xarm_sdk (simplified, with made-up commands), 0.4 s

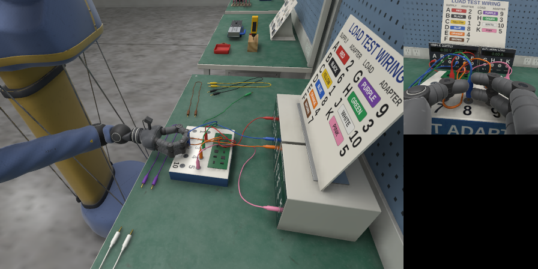R 550 -308 880, 99 -15 -1, -15 -99 1, 2, tips 0 -15 159, 15 9 160, -15 11 161. Base. Camera 640 -906 1416, -5 76 -65, 100 2 -5
arm.set_servo_cartesian([549.9, -307.7, 880.3, 134.7, -88.9, 36.4])
arm.set_gripper_position(13)
arm.move_thumb(0.0, -14.6, 159.1)
arm.move_index(15.2, 9.3, 160.4)
arm.move_middle(-15.2, 11.2, 160.6)
base.move(0.0, 0.0, 0.0)

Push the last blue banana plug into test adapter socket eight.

arm.set_servo_cartesian([548.6, -307.7, 868.8, 130.7, -88.8, 40.5])
arm.set_gripper_position(0)
arm.move_thumb(0.0, -1.7, 151.1)
arm.move_index(15.2, 0.3, 155.1)
arm.move_middle(-15.2, 0.2, 154.6)
